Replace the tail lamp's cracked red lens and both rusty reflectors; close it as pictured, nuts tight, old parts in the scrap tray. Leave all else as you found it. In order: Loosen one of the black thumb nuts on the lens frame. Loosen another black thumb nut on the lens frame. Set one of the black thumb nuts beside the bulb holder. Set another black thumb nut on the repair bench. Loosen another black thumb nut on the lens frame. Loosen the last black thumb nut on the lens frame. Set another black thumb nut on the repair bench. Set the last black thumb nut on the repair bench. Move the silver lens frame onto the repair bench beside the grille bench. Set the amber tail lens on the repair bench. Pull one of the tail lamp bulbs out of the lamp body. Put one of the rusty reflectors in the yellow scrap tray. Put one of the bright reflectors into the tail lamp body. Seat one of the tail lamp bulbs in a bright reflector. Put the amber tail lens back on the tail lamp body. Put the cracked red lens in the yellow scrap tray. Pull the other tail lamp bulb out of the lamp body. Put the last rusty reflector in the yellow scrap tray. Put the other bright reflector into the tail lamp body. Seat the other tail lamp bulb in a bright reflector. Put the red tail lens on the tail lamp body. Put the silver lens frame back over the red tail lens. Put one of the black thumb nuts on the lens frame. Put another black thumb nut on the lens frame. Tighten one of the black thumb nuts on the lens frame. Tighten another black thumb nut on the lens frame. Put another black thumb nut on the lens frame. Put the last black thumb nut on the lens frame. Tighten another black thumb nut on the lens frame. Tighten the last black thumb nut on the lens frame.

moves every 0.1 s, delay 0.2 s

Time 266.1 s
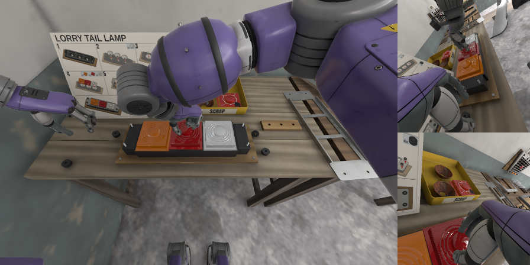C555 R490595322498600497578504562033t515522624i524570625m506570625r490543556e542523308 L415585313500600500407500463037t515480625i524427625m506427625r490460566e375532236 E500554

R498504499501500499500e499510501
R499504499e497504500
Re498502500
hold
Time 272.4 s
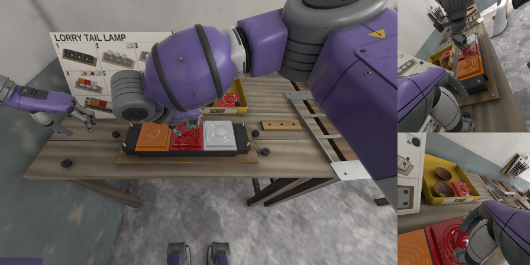C555 R490595321501600499577500563036t515525623i524575625m506576624r490540563e540523307 L415585313500600500407500463037t515480625i524427625m506427625r490460566e375532236 E500554

R538490506499504502500t501500500e540491500
R537496505499504502500e538495499
R519499503t500502500e516496498
Re502498499
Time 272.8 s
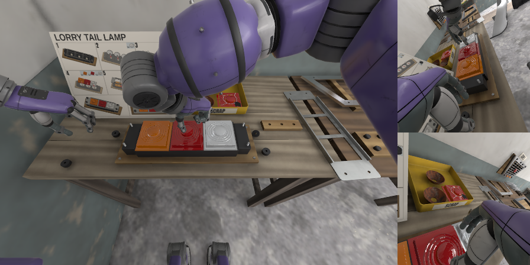C555 R499588323499600499579501561054t515511624i524580626m506581625r490540566e550515307 L415585313500600500407500463037t515480625i524427625m506427625r490460566e375532236 E500554

hold
R500502499
R513499502500502500500t500505500i500494500m500494500
R533499505499504501500t500511500i500488500m500489500e531492495
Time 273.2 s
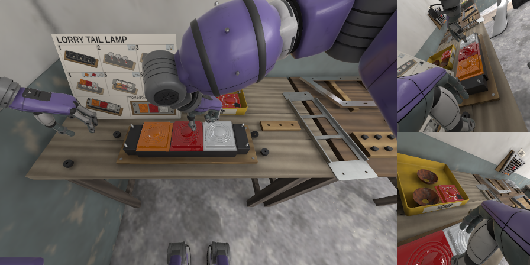C555 R504590324498600499580502559052t515513624i524580626m506581625r490540566e554516307 L415586314500600500407500463037t515480625i524427625m506427625r490460566e375532237 E500554

R548500507499505502500t500512500i500487500m500488500e542486491
R552500507499506503500t500511500i500491500m500488500e547489486
R552499507499506503500t500509500i500493500m500495500
R552500508499506502500t500504500m500495500
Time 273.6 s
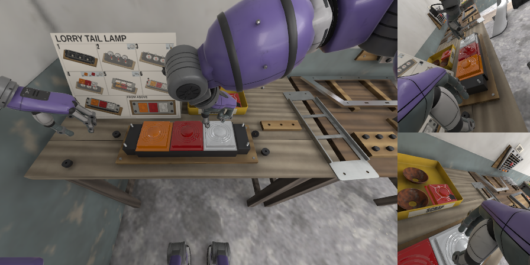C555 R516589326497600498583504555034t515522625i524570626m506571625r490540566e565512304 L415585313500600500407500463037t515480625i524427625m506427625r490460566e375532236 E500554

R552500508499506502500t500500499m500499500
R552500508499506502500t500505499i499496499m500495499r500500499
R552500507499506502500t500502500i500500499m500499500
R552500507499506502500
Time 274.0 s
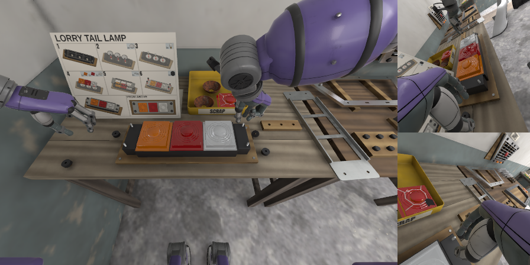C555 R539589329492600497588508548020t515529624i524563626m506564625r490540566e586512296 L415585313500600500407500463037t515480625i524427625m506427625r490460566e375532236 E500554

R552500507499506502500
R552500508500506502500r500500501
R553500508500506502500
R551500507499506502500
